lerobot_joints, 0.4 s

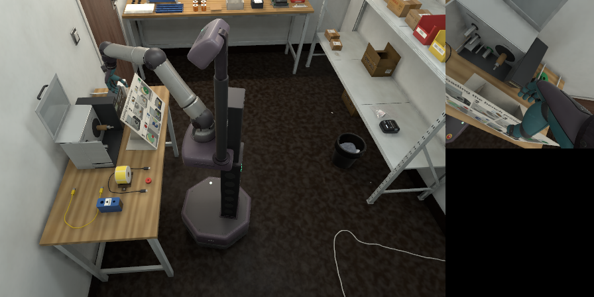R joints 19 39 -7 61 9 74 -35, 576 -205 1129, -49 -7 -87, 86 13 -50, 67, tips 15 6 125, 21 88 125, 4 88 125, -12 89 122, -27 90 109. Torso joints 744. Base. Camera -174 949 2115, 9 -63 -77, -99 -14 0
{"j1.pos": 18.9, "j2.pos": 39.3, "j3.pos": -7.2, "j4.pos": 61.5, "j5.pos": 9.0, "j6.pos": 73.5, "j7.pos": -35.0, "grip.pos": 70, "thumb_x.pos": 15.1, "thumb_y.pos": 5.8, "thumb_z.pos": 124.9, "index_x.pos": 21.0, "index_y.pos": 87.6, "index_z.pos": 125.4, "middle_x.pos": 4.0, "middle_y.pos": 88.3, "middle_z.pos": 125.4, "ring_x.pos": -12.4, "ring_y.pos": 88.7, "ring_z.pos": 121.7, "little_x.pos": -27.2, "little_y.pos": 90.1, "little_z.pos": 108.9, "t1.pos": 743.9, "forward.pos": 0.0, "left.pos": 0.0, "turn_left.pos": 0.0}

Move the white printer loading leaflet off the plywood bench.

{"j1.pos": 19.7, "j2.pos": 38.6, "j3.pos": -7.2, "j4.pos": 65.8, "j5.pos": 9.2, "j6.pos": 69.9, "j7.pos": -36.4, "grip.pos": 47, "thumb_x.pos": 15.1, "thumb_y.pos": 15.8, "thumb_z.pos": 124.9, "index_x.pos": 21.0, "index_y.pos": 75.6, "index_z.pos": 125.4, "middle_x.pos": 4.1, "middle_y.pos": 76.3, "middle_z.pos": 125.4, "ring_x.pos": -12.4, "ring_y.pos": 76.7, "ring_z.pos": 121.7, "little_x.pos": -27.2, "little_y.pos": 79.1, "little_z.pos": 108.9, "t1.pos": 743.9, "forward.pos": 0.1, "left.pos": 0.0, "turn_left.pos": 0.0}
